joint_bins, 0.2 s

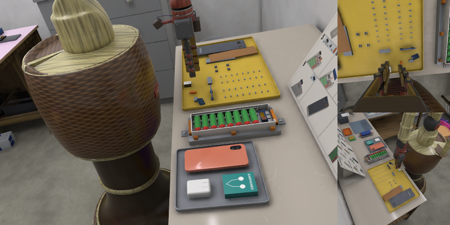R joints -11 4 43 127 -6 5 16, 321 55 841, 1 -1 -100, 2 -100 1, 27. Torso joints 252. Camera 435 -822 1314, -20 79 -58, 98 11 -19

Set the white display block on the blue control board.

115 133 134 128 120 117 150 52 128
